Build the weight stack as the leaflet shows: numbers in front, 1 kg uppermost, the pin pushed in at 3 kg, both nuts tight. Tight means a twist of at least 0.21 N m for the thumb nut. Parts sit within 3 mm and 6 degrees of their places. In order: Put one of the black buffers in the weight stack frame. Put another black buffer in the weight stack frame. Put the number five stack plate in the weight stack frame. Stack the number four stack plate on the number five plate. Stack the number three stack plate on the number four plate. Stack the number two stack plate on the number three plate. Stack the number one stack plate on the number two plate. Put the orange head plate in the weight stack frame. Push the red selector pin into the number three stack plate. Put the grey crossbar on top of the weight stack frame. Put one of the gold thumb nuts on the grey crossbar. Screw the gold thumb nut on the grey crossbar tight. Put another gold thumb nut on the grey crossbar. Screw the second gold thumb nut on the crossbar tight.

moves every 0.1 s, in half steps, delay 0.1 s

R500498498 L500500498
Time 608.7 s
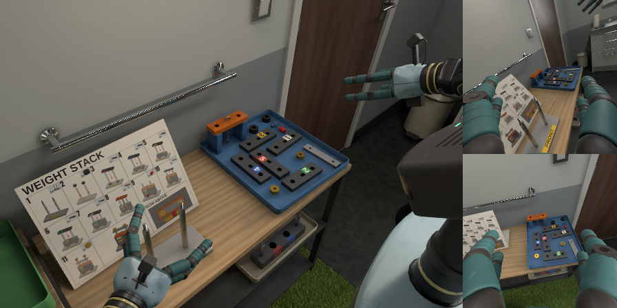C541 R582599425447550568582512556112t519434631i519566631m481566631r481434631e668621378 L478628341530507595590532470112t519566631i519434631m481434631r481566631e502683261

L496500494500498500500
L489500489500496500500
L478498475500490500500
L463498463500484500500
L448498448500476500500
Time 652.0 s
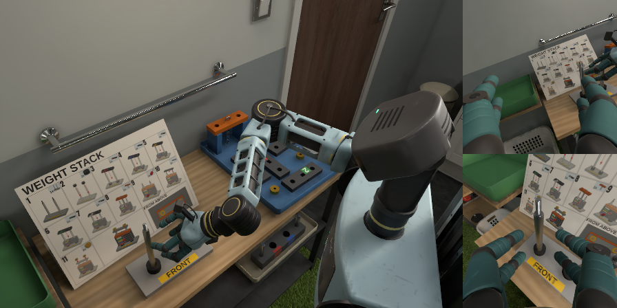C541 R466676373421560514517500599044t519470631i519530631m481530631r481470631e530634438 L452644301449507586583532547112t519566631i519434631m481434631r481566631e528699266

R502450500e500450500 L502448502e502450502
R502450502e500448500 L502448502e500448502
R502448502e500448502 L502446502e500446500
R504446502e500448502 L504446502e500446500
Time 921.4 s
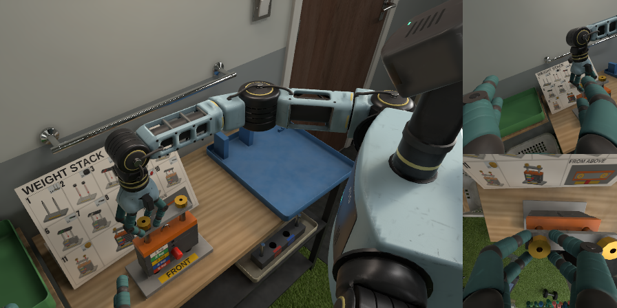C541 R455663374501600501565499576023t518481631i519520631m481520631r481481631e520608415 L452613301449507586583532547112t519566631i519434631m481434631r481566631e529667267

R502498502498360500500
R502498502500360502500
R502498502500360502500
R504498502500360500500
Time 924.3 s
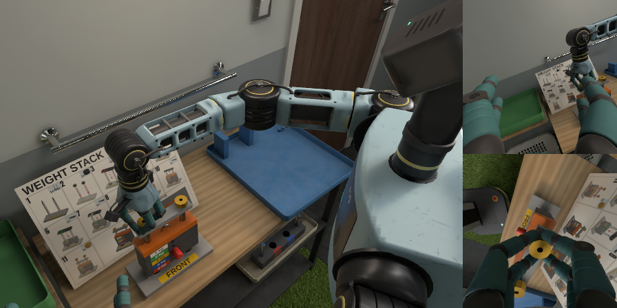C541 R455663374501600500413500550002t519491630i519510630m481510630r481491630e520607414 L452613301449507586583532547112t519566631i519434631m481434631r481566631e529667267

R502496502500648502500
R502496502500648502500
R502496502500648500500
R502496502500646500500
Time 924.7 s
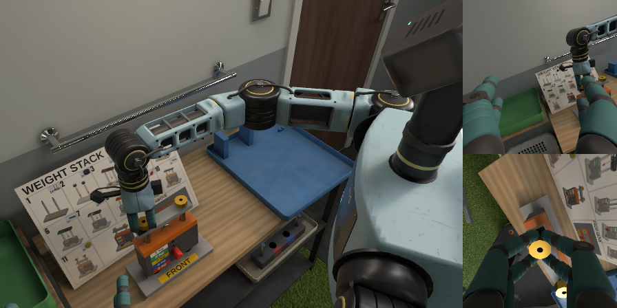C541 R455663374500600500482500598002t519492630i519510630m481510630r481491630e520607415 L452613301449507586583532547112t519566631i519434631m481434631r481566631e529667267

R502496502500646500500e502508498
R502496502500646502500
R502496502500648502500
R502496502500648500500
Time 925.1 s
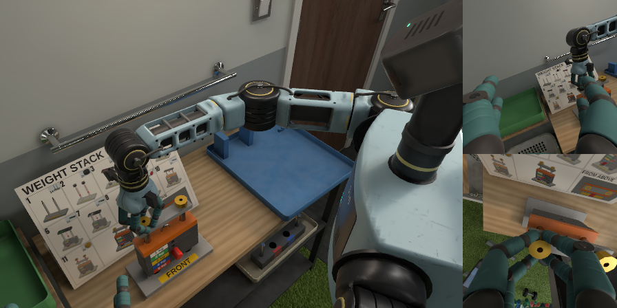C541 R455664374500600500563500578002t519492630i519510630m481510630r481491630e520608415 L452613301449507586583532547112t519566631i519434631m481434631r481566631e529667267

R504496502500648500500
R504496502500646500500
R504496502500646500500
R504496502500646500500
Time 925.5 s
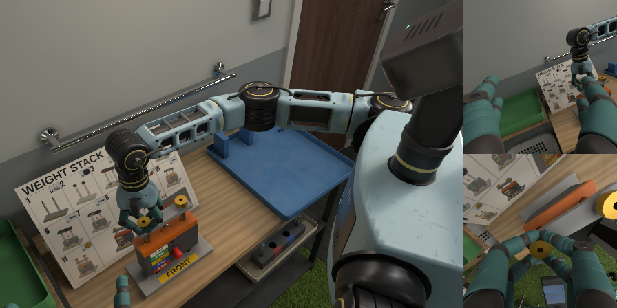C541 R455664374500600500600500502002t519492630i519510630m481510630r481491630e520608415 L452613301449507586583532547112t519566631i519434631m481434631r481566631e528667267

R504496502500646500500
R504496502500636500500
R504496502500618500500
R504496502500578500500
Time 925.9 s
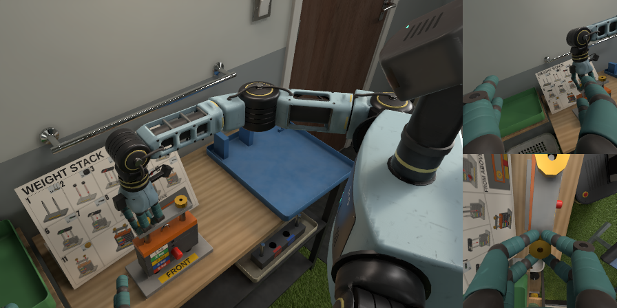C541 R455664374500600500567500426002t519492630i519510630m481510630r481491630e520609415 L452613301449507586583532547112t519566631i519434631m481434631r481566631e528667267

R504496502500540500500
Rt499508496i500488494m500488494r500514493
Rt499507497i500490495m500489495r500512494
Rt499508496i500488494m500487494r500514493
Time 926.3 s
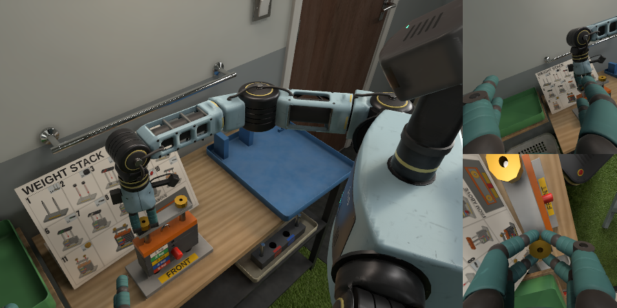C541 R455664374500600500538500408002t519492630i519510630m481510630r481491630e520609415 L452613301449507586583532547112t519566631i519434631m481434631r481566631e528667267

Rt500509496i500486493m500484493r500516492
Rt500510496i500484493m500484492r500517492
hold
R504494502
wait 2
R504494502500534500500
R504494502500566500500
R504494502500592500500
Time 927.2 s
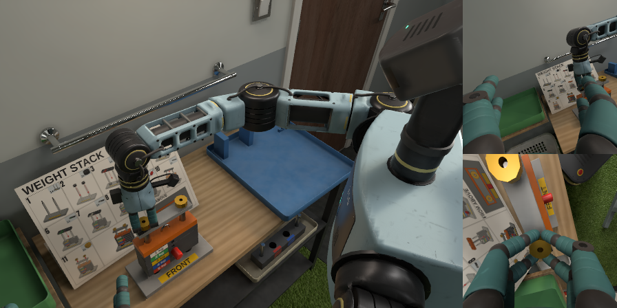C541 R455664374500600500535500406000t520493630i519509630m481510630r481491630e520609415 L452613301449507586583532547112t519566631i519434631m481434631r481566631e528667267

R504494502500594500500
R504494500500568500500
hold
hold
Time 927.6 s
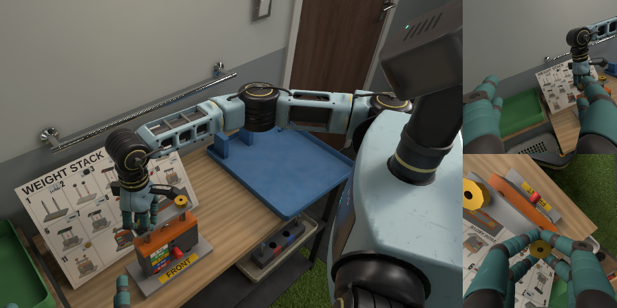C541 R455664374500600500485500401000t520493630i519508630m481511630r481492630e520609415 L452613301449507586583532547112t519566631i519434631m481434631r481566631e528667267

R504494502t499510495m500483492r500517491
hold
hold
R504494502500530500500e502510496
R504494502500554500500
